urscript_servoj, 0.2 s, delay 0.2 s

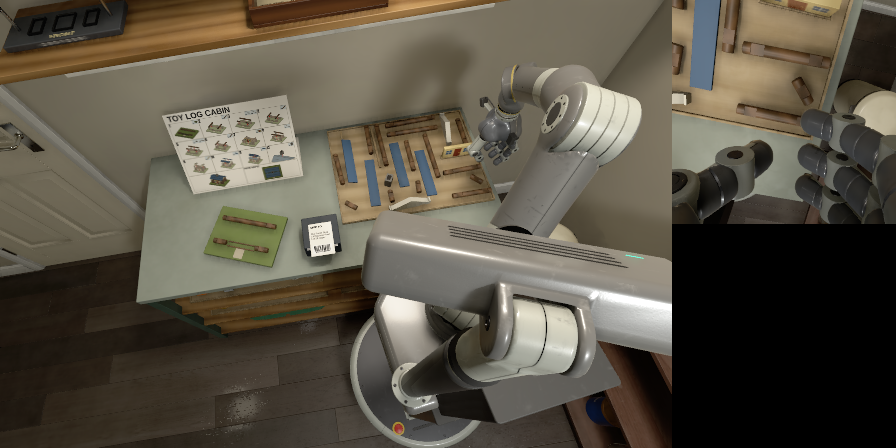R joints 55 28 24 105 -30 59 48, 490 -305 198, 0 0 -100, 3 -100 0, 19, tips 0 -21 174, 30 21 177, 0 21 177, -30 21 177. Torso joints 784. Base. Camera -70 266 1137, 45 -6 -89, -27 -96 -7
servoj([0.9520, 0.4811, 0.4162, 1.8298, -0.5233, 1.0340, 0.8438])
rq_move(223)
set_thumb([0.000, -0.021, 0.174])
set_index([0.030, 0.021, 0.177])
set_middle([0.000, 0.021, 0.177])
set_ring([-0.030, 0.021, 0.177])
set_torso([0.784])
set_base([0.000, 0.000, 0.0000])

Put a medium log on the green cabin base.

servoj([0.9552, 0.5891, 0.5048, 1.7233, -0.6413, 1.0805, 0.3191])
rq_move(211)
set_thumb([0.000, -0.026, 0.176])
set_index([0.030, 0.023, 0.178])
set_middle([0.000, 0.023, 0.178])
set_ring([-0.030, 0.023, 0.178])
set_base([0.000, 0.000, 0.0002])
